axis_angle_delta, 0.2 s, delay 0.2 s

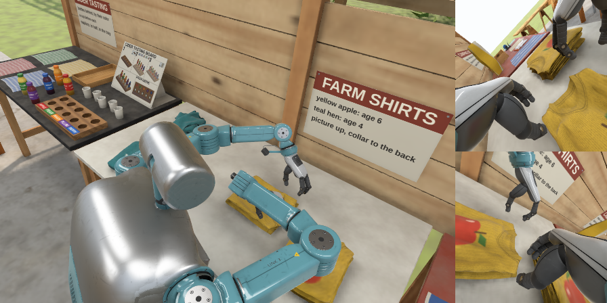R 502 14 99, 9 5 -100, 96 -26 7, 44, tips 15 17 124, 21 76 125, 4 77 125. L 668 81 94, 1 -2 -100, -20 98 -2, 52, tips 15 -13 124, 21 -80 126, 4 -80 125. Base. Camera -19 -524 906, 43 68 -60, 86 -50 4

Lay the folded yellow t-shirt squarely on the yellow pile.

right position: 0.2 1.3 -0.5; rotation: 0.09 -0.06 -0.99 14.7; gripper: 4.9; thumb: 0.0 -0.3 0.0; index: 0.0 0.2 0.0; middle: 0.0 0.2 0.0
left position: -0.2 0.4 -0.5; gripper: 5.2; thumb: 0.0 0.0 0.0; index: 0.0 0.1 0.0; middle: 0.0 0.1 0.0
base: 0.0 0.0 0.0
